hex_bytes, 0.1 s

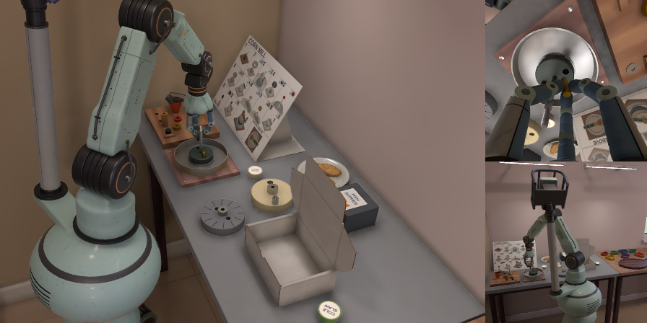R -110 969 1439, 0 100 0, 60 0 80, 6, tips 0 -11 146, 10 6 146, -9 6 146. Base. Camera 1082, 2 60 80, 100 -3 0

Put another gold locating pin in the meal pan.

8027FB80F7E17FF801FFF800800800800800800800800800800800800
